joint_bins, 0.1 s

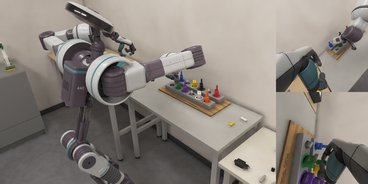R joints 110 10 -117 96 23 -76 52, 783 95 133, 54 -54 -64, 73 68 4, 4, tips 25 39 133, 27 72 136, 9 55 81. L joints 91 94 -64 132 78 -60 27, 532 396 326, 0 1 -100, -97 26 0, 15, tips 24 -33 133, 26 -82 135, 9 -55 92. Torso joints 498. Base. Camera -432 -1093 1008, 49 72 -50, 79 -61 -9

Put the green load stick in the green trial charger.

127 128 128 128 127 128 128 0 128 128 128 128 128 128 128 128 128 128 128 128 128 128 128 128 33 128 128 128 128 128 128 128 128 128 128 128 128 128
